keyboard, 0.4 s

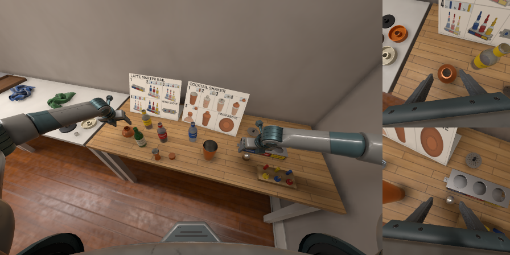R 323 664 402, 2 95 32, 100 0 -7, 84. L -452 653 600, -7 90 42, 99 0 17, 84. Base. Head 0 49. Camera 1568, 0 75 66, 100 0 0

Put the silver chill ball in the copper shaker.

R> d9 f11 s3 i1 e1
